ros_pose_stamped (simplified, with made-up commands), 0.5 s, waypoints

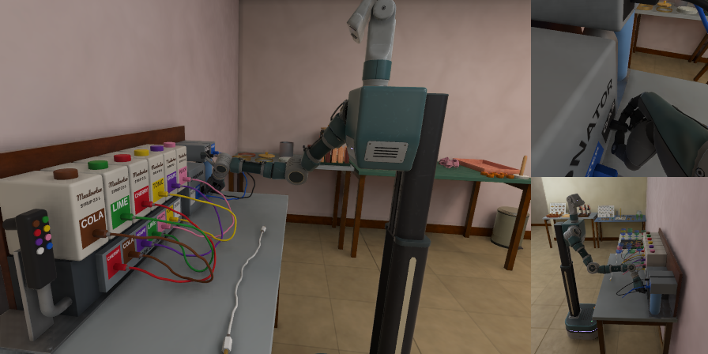R 690 -401 876, 53 10 -84, -3 -99 -14, 2, tips 16 35 105, 18 60 108, 6 44 66, -10 43 58, -21 40 52. Base. Camera 267 897 1290, 10 -97 -23, -99 -11 3
pose: {position: {x: 0.6904, y: -0.4010, z: 0.8763}, orientation: {x: -0.960, y: 0.035, z: -0.272, w: 0.061}}
gripper: {position: 0.0024}
thumb: {thumb_x: 0.0157, thumb_y: 0.0347, thumb_z: 0.1049}
index: {index_x: 0.0183, index_y: 0.0599, index_z: 0.1081}
middle: {middle_x: 0.0064, middle_y: 0.0443, middle_z: 0.0658}
ring: {ring_x: -0.0099, ring_y: 0.0428, ring_z: 0.0577}
little: {little_x: -0.0214, little_y: 0.0402, little_z: 0.0523}
base: {forward: 0.0000, left: 0.0000, turn_left: 0.000}

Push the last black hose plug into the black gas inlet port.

pose: {position: {x: 0.6597, y: -0.3978, z: 0.9159}, orientation: {x: -0.966, y: 0.000, z: -0.253, w: 0.049}}
gripper: {position: 0.0171}
thumb: {thumb_x: 0.0171, thumb_y: 0.0248, thumb_z: 0.1066}
index: {index_x: 0.0168, index_y: 0.0701, index_z: 0.1075}
middle: {middle_x: 0.0064, middle_y: 0.0435, middle_z: 0.0737}
ring: {ring_x: -0.0099, ring_y: 0.0401, ring_z: 0.0668}
little: {little_x: -0.0207, little_y: 0.0389, little_z: 0.0587}
base: {forward: 0.0001, left: 0.0001, turn_left: -0.001}
